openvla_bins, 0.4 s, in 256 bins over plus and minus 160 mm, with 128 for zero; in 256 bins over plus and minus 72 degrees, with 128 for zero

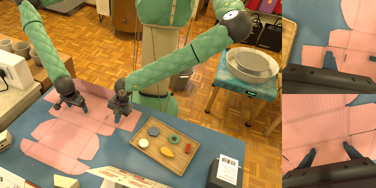R -340 74 1134, 3 54 84, -93 -30 23, 90. L -120 132 1062, -21 77 60, -89 -41 21, 0. Camera 888, 5 -71 -71

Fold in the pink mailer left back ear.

128 127 128 128 128 128 209 125 165 107 138 139 120 0
